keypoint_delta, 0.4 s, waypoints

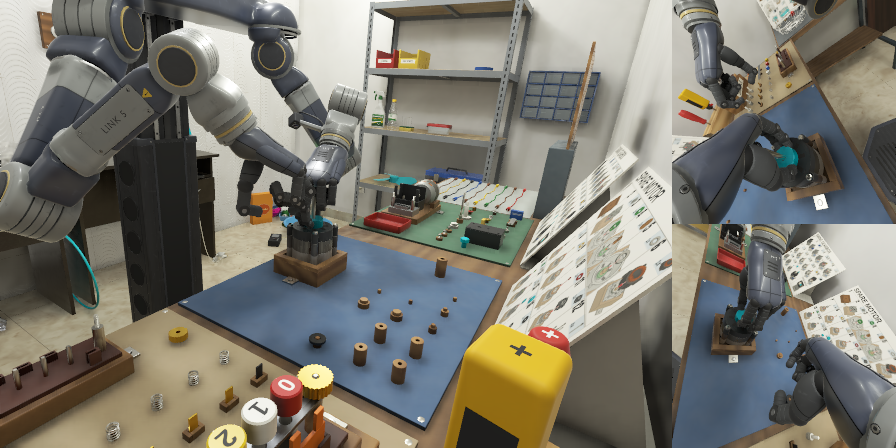R -79 179 547, 0 100 0, 92 0 38, 23, tips 16 21 106, 17 74 108, 6 44 74, -10 40 66, -21 39 60. L -33 222 697, 0 100 1, 38 -1 92, 24, tips 16 -27 124, 24 -63 125, 6 -68 125, -10 -40 64, -21 -39 58. Base. Camera 332, 2 32 95, 100 -6 0

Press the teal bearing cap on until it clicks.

R500500500497500498505500501t500500500i500501499m500500500r500500499l500500499 L502499499494501486506500515t500485496i498508498m500507498r500500495l501499497 B500500500
